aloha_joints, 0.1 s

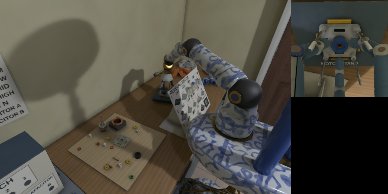R joints 28 68 -14 57 19 54 57, 575 -347 59, 5 1 -100, -19 -98 -2, 41, tips 0 -29 146, 25 14 146, -25 14 147. Torso joints 590. Base. Camera 64 634 681, 49 -69 -53, -82 -58 0
[0.490, 1.193, -0.248, 0.999, 0.327, 0.948, 0.993, 0.29, 0.000, -0.029, 0.146, 0.025, 0.014, 0.146, -0.025, 0.014, 0.147, 0.590, 0.000, 0.000, 0.000]

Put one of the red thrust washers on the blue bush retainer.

[0.485, 1.139, -0.256, 1.013, 0.320, 0.988, 0.997, 0.29, 0.000, -0.029, 0.146, 0.024, 0.014, 0.146, -0.025, 0.015, 0.147, 0.590, 0.000, 0.000, 0.000]
